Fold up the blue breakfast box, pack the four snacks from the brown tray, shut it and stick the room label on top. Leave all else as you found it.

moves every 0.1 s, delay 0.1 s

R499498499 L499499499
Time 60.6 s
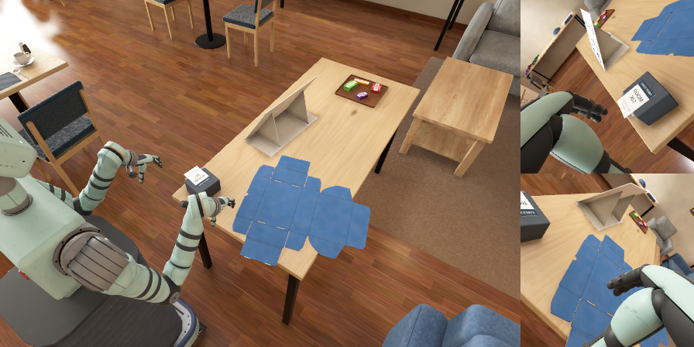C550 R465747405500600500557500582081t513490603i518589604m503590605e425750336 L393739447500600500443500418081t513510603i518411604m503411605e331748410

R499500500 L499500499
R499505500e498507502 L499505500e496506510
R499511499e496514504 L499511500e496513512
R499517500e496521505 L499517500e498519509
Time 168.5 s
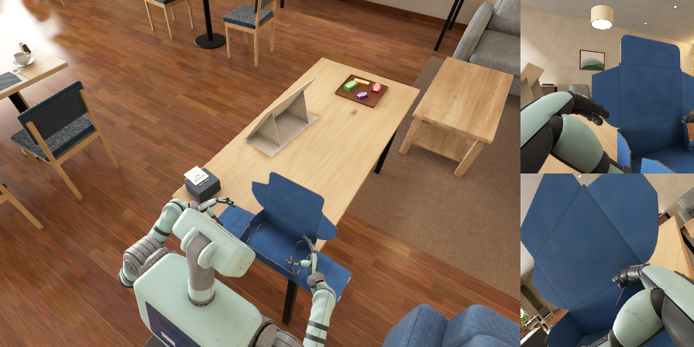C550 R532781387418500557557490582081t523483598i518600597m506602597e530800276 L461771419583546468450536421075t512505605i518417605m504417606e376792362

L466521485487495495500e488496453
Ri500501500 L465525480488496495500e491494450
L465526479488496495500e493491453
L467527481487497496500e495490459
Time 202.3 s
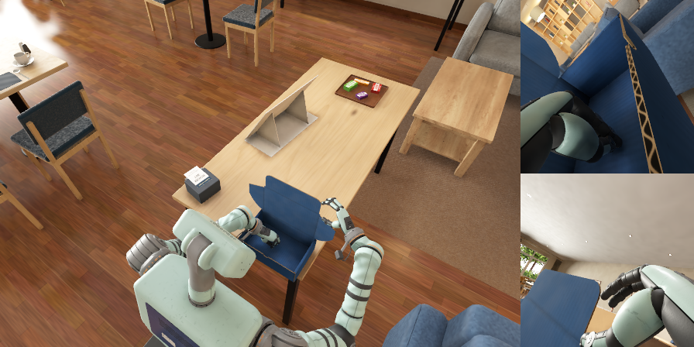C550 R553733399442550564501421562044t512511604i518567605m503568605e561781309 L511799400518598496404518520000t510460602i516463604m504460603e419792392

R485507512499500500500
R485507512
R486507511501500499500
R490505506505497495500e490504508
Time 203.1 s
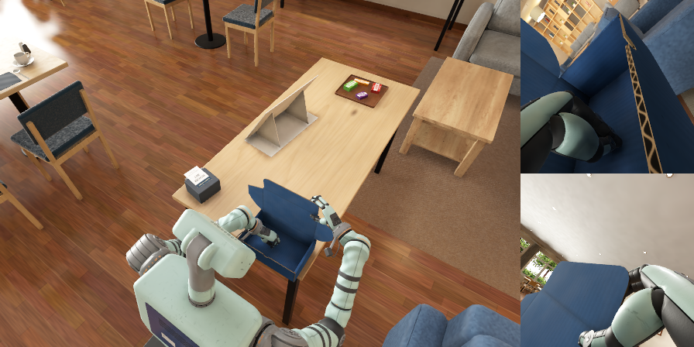C550 R545738403442550564481415548044t515511604i518568605m503568605e555783315 L511799400518598496404518520000t510460602i516463604m504460603e419792392

R496503500510491488500t497500500
R496502500510491488500t495499500
R496502499511491487500
R496502499512491487500t492499500
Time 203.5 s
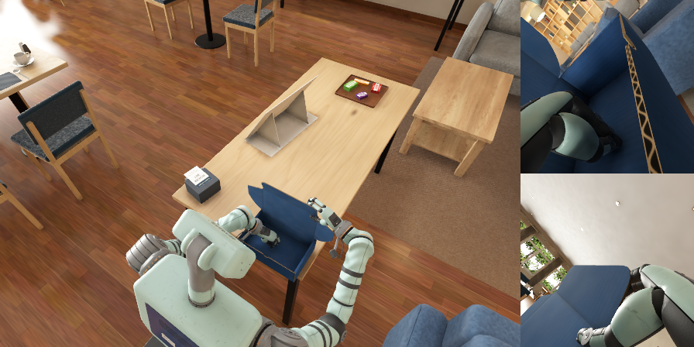C550 R543738402442550564457414528042t518513604i518568605m503568605e557781318 L511799400518598496404518520000t510460602i516463604m504460603e419792392

R495502499512491487500t491498500
R495502499511491487500t490497500
R496502499511491487500t490497500
R496502499511491487500t489497499
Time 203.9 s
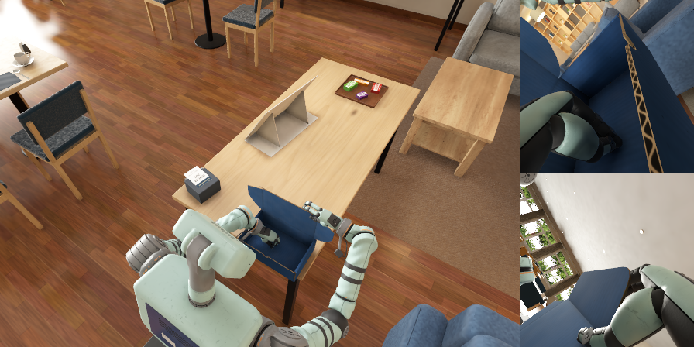C550 R542739400442550564440421507042t517513605i516568605m503568605e559778320 L511799400518598496404518520000t510460602i516463604m504460603e419792392

R496502499511490487500t488496499
R497503499512490487500t487496499e502491510
R497503498512490487500t486496499
R497502498511489487500t485495499
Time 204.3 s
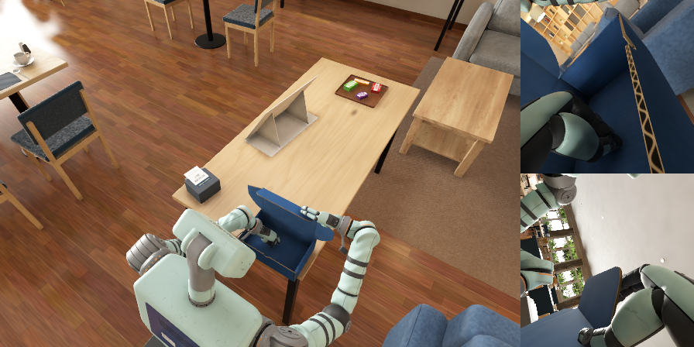C550 R541740399442550565427434486043t515512604i516567605m503568605e560774323 L511799400518598496404518520000t510459602i516463604m504460603e419792392

R498502498511489487500i503500501
R499502498512490487500t487497499
R499503497512490487500t489497499i503499501
R499503497511490487500t490497499i504499500
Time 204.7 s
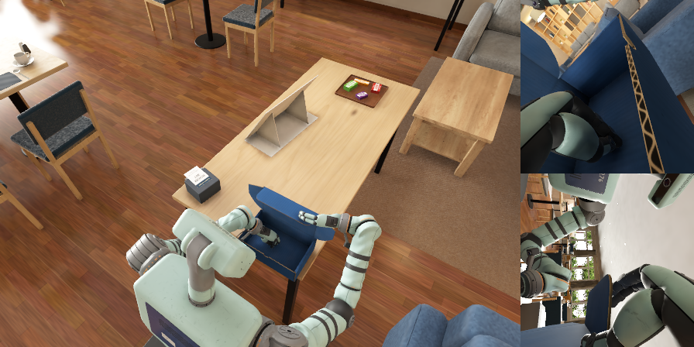C550 R540741398442549564421449467046t511510605i517569606m503568605e563770325 L511799400518598496404518520000t510460602i516463604m504460603e419792392

R499502498511490487500t495499499i503500499
R499502498511490487500t501506499i501497499m500498500
R499501497511490486500t502513499i500493500m500496500
R500502498511491486500t501517498i500490499m500495499
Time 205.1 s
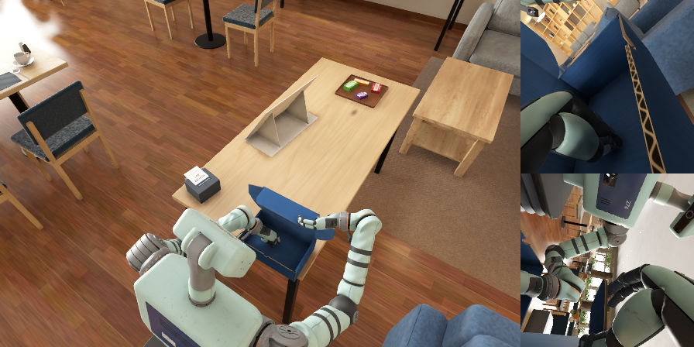C550 R540743396441549564420474447041t517514604i517570606m503565605e565766326 L511799400518598496404518520000t510460602i516463604m504460603e419792392

R500502499511491487500t498512499i500491500m500498500
R500502499511490487500t496505499i501494499
R500502499511490486500t494499500i501497500m500502501
R500502499511491486500i502496500
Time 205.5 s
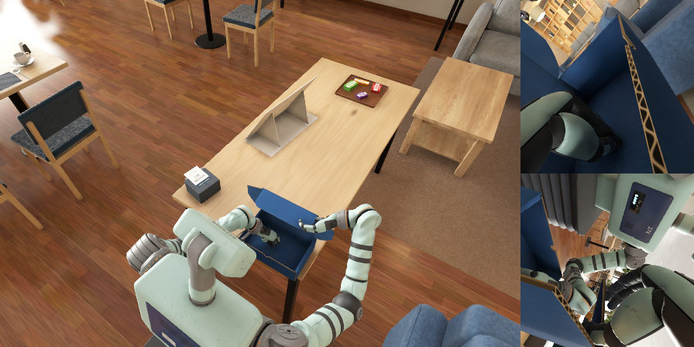C550 R541744395441549564424495435034t521518604i516567605m503564605e568762327 L511799400518598497404518520000t510460602i516463604m504460603e419792392

R500502498510491487500t492497500i502498500m500502500e510487499
R500501499506494491500t492497500i502499500
Rt492497500
Rt492496500i502500500m500501500
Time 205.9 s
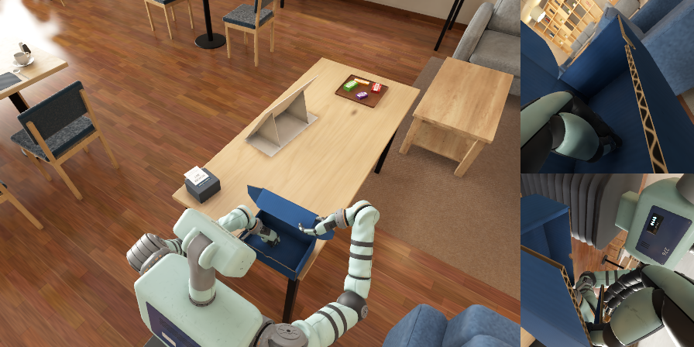C550 R541746395441550564430508429037t521516604i516566605m503566605e570759327 L511799400518598497404518520000t510459602i516463604m504460603e419792392

hold
R500497500500500499500
R501496500497503503500i502501500
R502494499493507507500t491496500
R502493498490509509500
